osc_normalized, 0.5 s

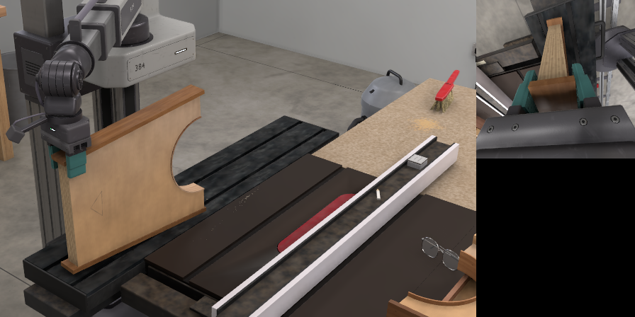R 381 -484 251, 0 0 -100, -99 11 0, 44. Camera 1441 -1340 955, -53 71 -46, 79 61 2

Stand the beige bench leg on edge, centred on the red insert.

[0.209, -0.011, 0.001, -0.006, 0.003, 0.144, 0.27]
